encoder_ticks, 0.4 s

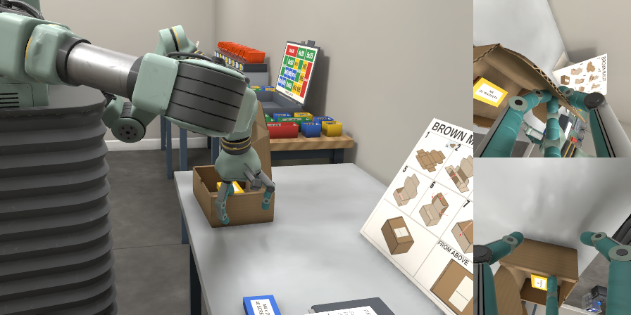R joints 78 49 -98 114 90 -70 -64, 472 -173 76, 18 26 -95, -88 47 -4, 93, tips 0 -54 147, 47 27 147, -47 27 146. L joints 43 8 -29 121 71 -120 -104, 552 -1 256, 63 -48 -61, 67 -6 74, 5, tips 0 16 148, 6 -6 147, -7 -3 148. Torso joints 364. Base. Camera 103 -1077 478, 35 89 -29, 93 -36 2
2932,2604,934,3343,3077,1251,1317,93,0,-54,147,47,27,147,-47,27,146,2532,2138,1717,3427,2854,686,861,5,0,16,148,6,-6,147,-7,-3,148,364,0,0,2048

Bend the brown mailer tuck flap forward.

2931,2590,921,3332,3073,1232,1327,78,0,-54,147,47,27,147,-32,25,147,2404,2148,1708,3387,2569,1032,569,21,0,-10,133,-18,10,126,22,12,125,363,0,0,2048
